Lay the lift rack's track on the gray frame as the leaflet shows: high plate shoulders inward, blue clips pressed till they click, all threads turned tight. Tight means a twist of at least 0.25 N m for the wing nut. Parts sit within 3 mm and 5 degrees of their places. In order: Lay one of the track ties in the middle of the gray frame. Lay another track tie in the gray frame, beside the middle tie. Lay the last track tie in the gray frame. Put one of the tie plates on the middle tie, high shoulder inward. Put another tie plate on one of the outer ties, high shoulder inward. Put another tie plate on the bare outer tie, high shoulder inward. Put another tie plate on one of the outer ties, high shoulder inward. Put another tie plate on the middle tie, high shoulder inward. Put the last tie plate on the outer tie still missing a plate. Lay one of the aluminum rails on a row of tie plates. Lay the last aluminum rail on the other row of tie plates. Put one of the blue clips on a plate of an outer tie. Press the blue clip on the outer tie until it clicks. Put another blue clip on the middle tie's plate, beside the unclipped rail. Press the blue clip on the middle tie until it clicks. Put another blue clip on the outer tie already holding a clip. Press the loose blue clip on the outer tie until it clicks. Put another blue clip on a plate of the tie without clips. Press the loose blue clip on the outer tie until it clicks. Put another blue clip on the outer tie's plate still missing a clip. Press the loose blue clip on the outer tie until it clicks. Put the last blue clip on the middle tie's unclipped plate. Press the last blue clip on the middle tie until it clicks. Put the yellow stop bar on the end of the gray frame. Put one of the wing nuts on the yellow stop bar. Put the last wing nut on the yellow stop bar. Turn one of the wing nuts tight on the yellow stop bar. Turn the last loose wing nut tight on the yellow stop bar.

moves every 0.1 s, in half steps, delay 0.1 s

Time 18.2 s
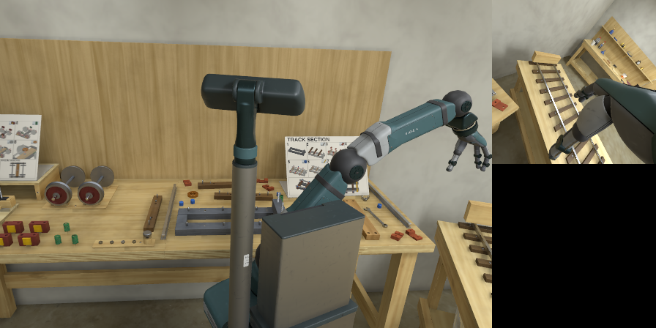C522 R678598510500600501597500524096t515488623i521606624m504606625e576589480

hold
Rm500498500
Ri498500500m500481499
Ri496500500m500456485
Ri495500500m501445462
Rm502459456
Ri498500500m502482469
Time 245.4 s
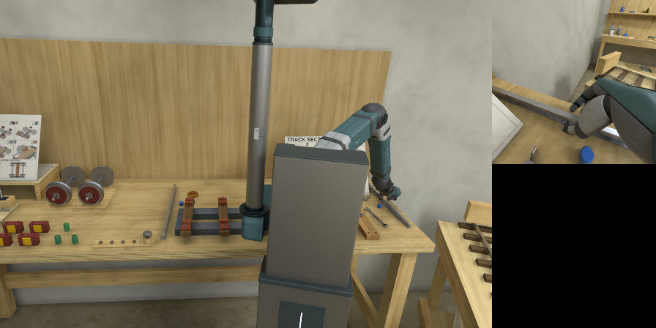C522 R675688630494581558599500511014t515526624i515567626m506544574e617572562

hold
Ri500494500
Rt500505500i500494500
Rt500505500i501494500
Rt500505500i501494500
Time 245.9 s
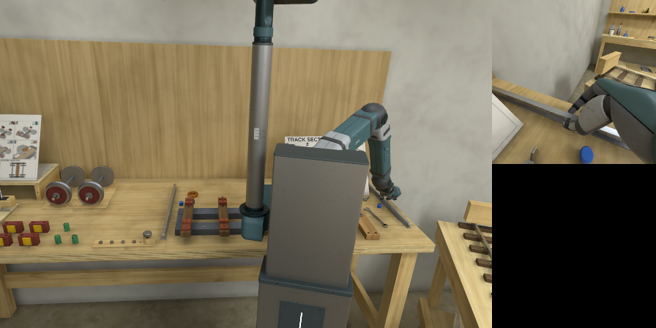C522 R675688630494581558599500511003t515533625i516559626m506544574e617572562

Rt500501499i500497499
Rt501505498i501493497m500500499
Rt501509497i502490496m500500497
Rt501511496i502489496
Rm500500497
Rt501511497m500500497
R500496500m500500497
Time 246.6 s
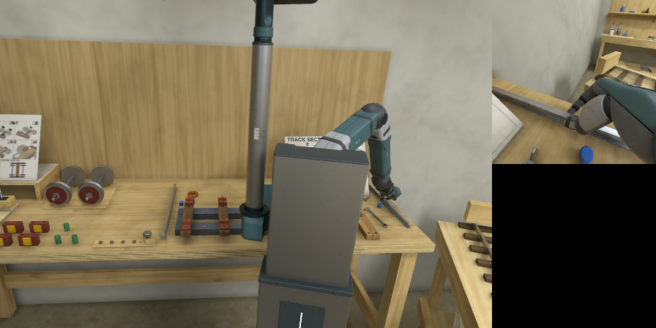C522 R675688630494581558599500511000t515535624i516557625m506544571e617572562

R500486500
R500474500m500500497
R500466500
R500462500
R499462499m500500497
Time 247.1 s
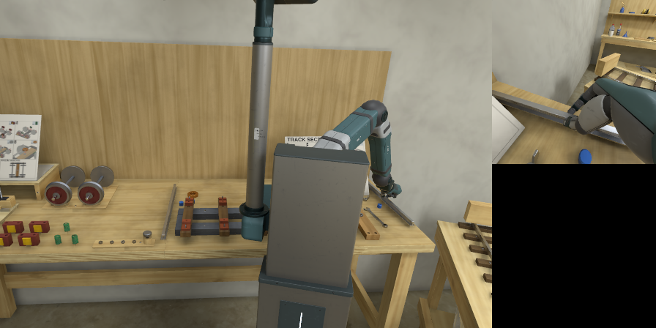C522 R675684630494581558599500511001t515535624i516557625m506544567e616569561

R499456499
R500440500
R500422500m500501498
R500404500
R499392501
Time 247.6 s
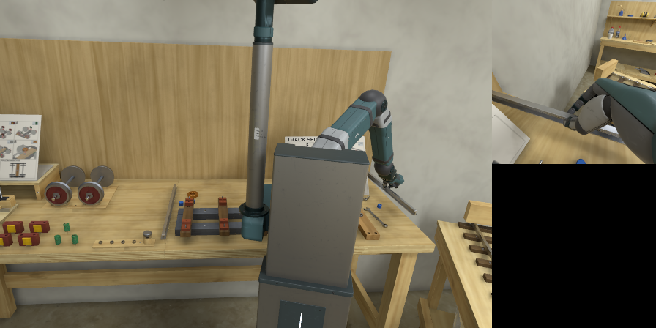C522 R675670630494581558599500511001t514535624i516557625m506544564e613558557

R499388501
R497388500
R499388499
R500388500
R499390501t503511497
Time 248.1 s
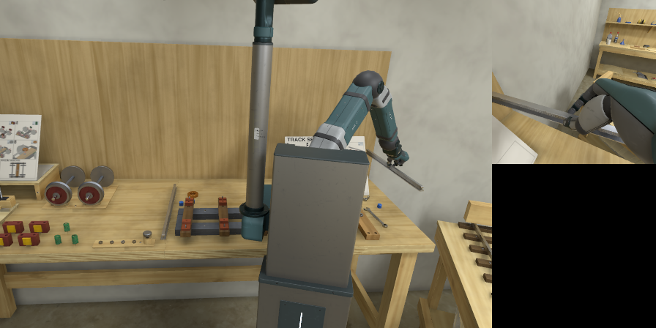C522 R675641629494581558599500511001t514535624i516557625m506545563e603542548

R494392500
R469406491500498500500
R441426483500494500500
R415454474500492500500
R401476468500492500500
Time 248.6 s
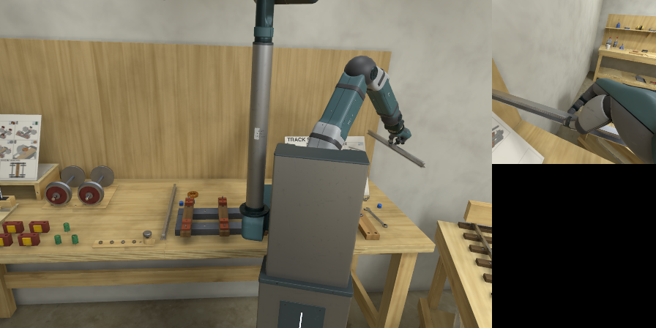C522 R669616627493581558599500512001t515535624i516557625m506545563e591530537

R395490463500490500500
R397492461500490500500
R404494460499492501500
R411494461499492501500
R428496467499492501500
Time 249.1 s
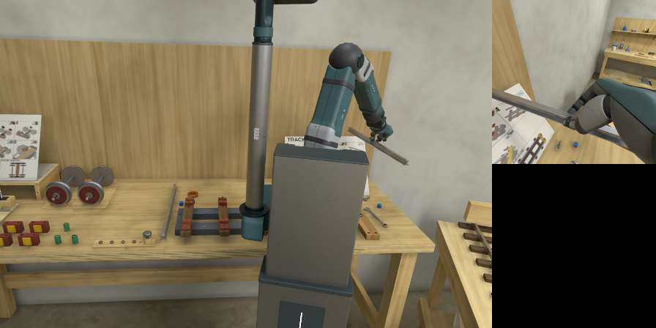C522 R644612617489581558598499520001t515535624i516557625m506545563e575521524

R446496477
R472498489
hold
hold
hold
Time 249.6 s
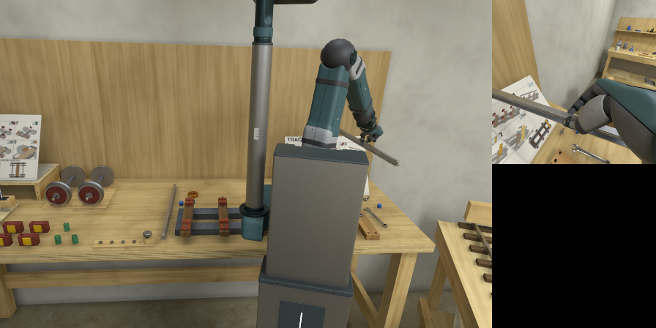C522 R633612612486581557597500523001t515535624i516557625m506545563e569518517

R497498500500500500500
hold
B500500502
B500500509
B500500519
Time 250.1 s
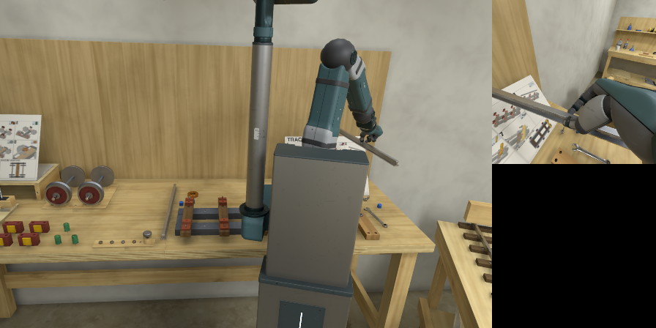C522 R632612612486581557597500524001t515535624i516557625m506545563e568518517

B500500530
B500500540
R499500501 B500500549
B500500556
R497498500 B500500563
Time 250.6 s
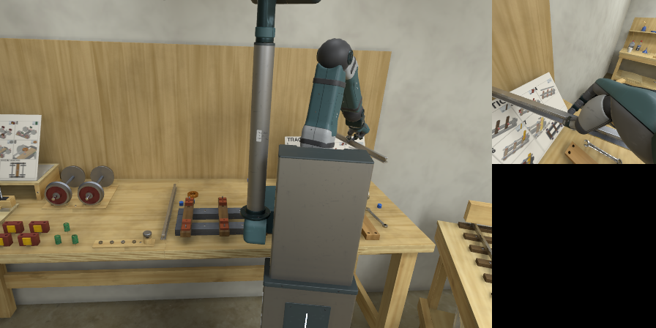C522 R618612620479581555594500535001t515535624i516557625m506545563e565518518

B500500570
B500500576
B500500579
R500498500500500500500 B500500581
B500500583
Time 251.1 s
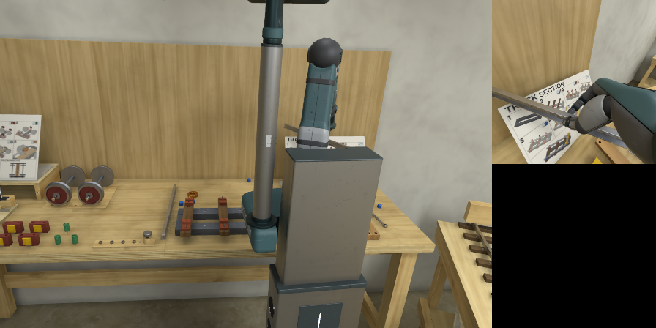C522 R582612631466581548582500558001t515535624i516557625m506545563e558518519

B500500583
B500500582
B500500580
B500500576
B500500571
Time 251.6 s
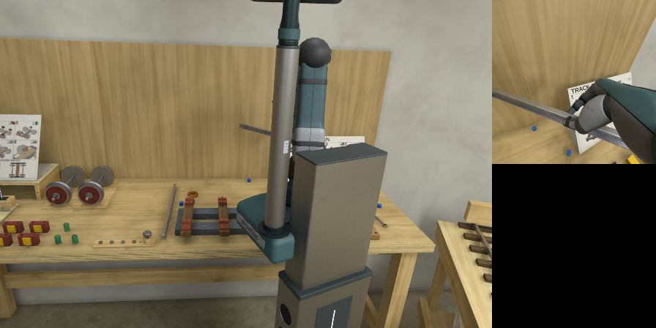C522 R540612632453581535561500580001t515535624i516557625m506545563e550518519

B500500565
B500500557
B500500549
B500500541
B500500531
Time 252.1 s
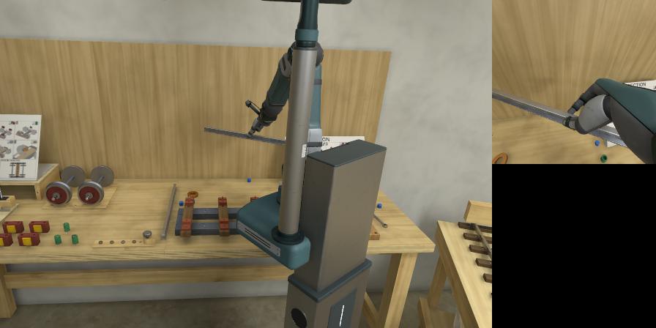C522 R508612625447581524541500591001t515535624i516557625m506545563e544518516

B500500521
R501498501 B500500511
R503498500 B496500503
Rt503511496i501491497 B487500499
R503498497 B475500499
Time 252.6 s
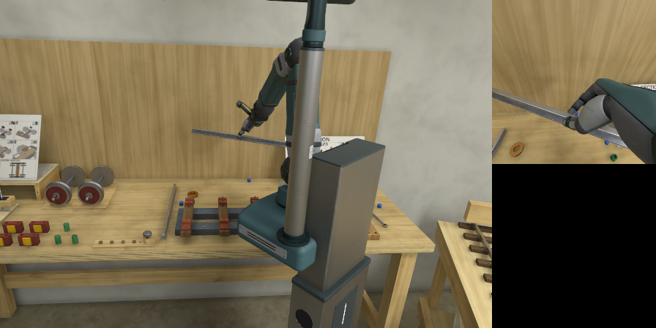C522 R499612621445581520535500594001t515535624i516557625m506545563e543518515

B462500499
B451500500
B443500500
B437500500
B434500499
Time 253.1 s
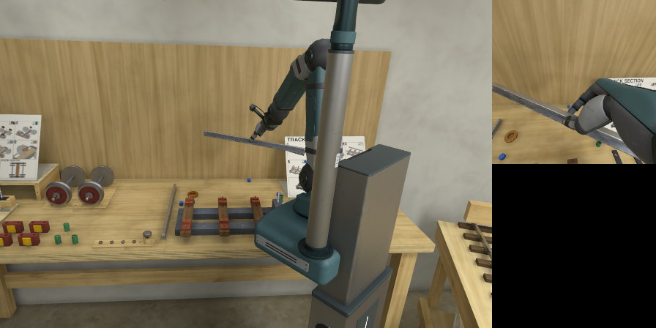C522 R515612606445581520535500594001t517536624i516558626m506545563e557518500

B434500499
B437500499
B442500500
B450500500
Rt501510497i502489497 B460500500
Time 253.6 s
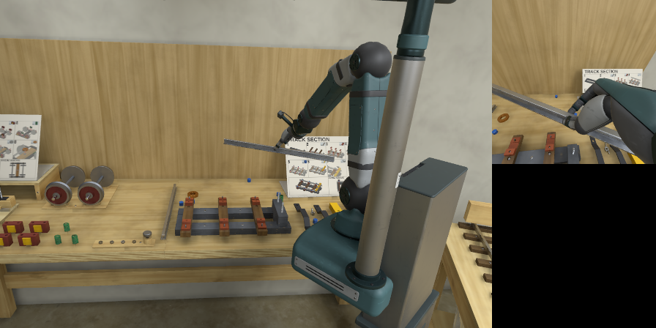C522 R539612583445581521535500594001t517536624i516558626m506545563e581518477

B471500500
B484500500
hold
hold
hold
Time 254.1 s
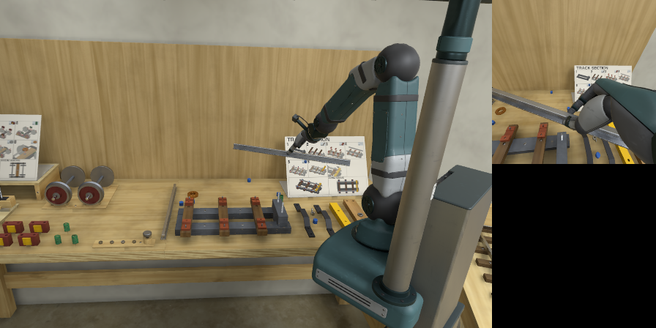C522 R548612573445581521535500594001t516535624i516557626m506545563e590518467

hold
hold
R480520494500496500500
R459542490500490500500
R442562484500486500500
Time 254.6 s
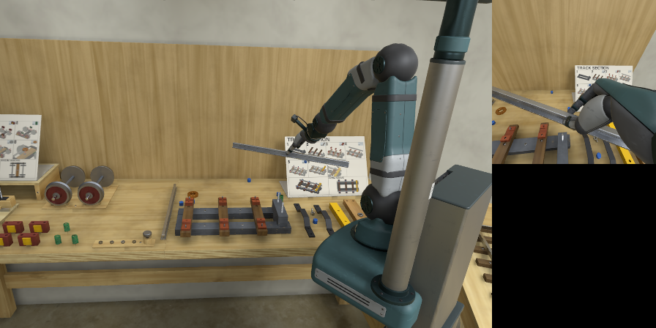C522 R546613573445581520534500594001t516536624i516558626m506545563e590519468

R431570479500484500500
R425578473499484501500
R424578471499482501500
R424580469500482500500
R424578466501482501500
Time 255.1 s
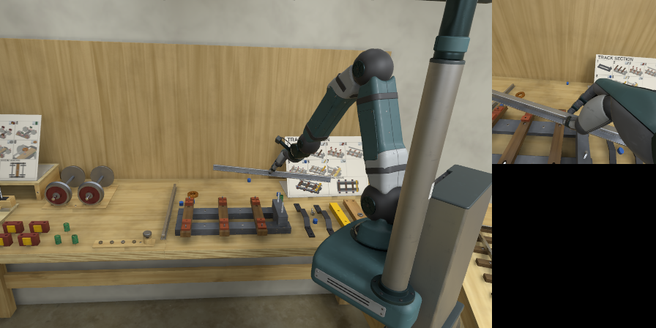C522 R529632567443581512521501598001t516536624i516558626m506545563e581523482

R427576463501482501500
R432570463500484500500
R442560467499486501500
R452550472499490501500
R461544474500490500500
